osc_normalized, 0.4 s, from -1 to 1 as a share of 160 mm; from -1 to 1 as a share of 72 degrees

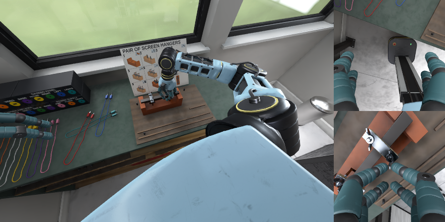R 428 -279 139, -4 4 -100, -91 -40 2, 5, tips 18 -10 131, 19 11 131, -19 9 131, -19 -9 130. L 361 199 379, 0 0 -100, 0 -100 0, 112, tips 19 66 131, 19 -66 131, -19 -66 131, -19 66 131. Base. Head -36 58. Camera 108 -41 630, 42 -31 -85, -59 -81 0

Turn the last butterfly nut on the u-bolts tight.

[0.000, 0.000, 0.000, 0.000, 0.000, 0.000, 0.76, 0.000, -0.010, 0.000, 0.000, 0.002, 0.002, 0.000, 0.016, 0.000, 0.000, -0.017, 0.003, 0.000, 0.000, 0.000, 0.000, 0.000, 0.000, -1.00, 0.000, 0.000, 0.000, 0.000, 0.000, 0.000, 0.000, 0.000, 0.000, 0.000, 0.000, 0.000, 0.000, 0.000, 0.000, 0.000, 0.000]
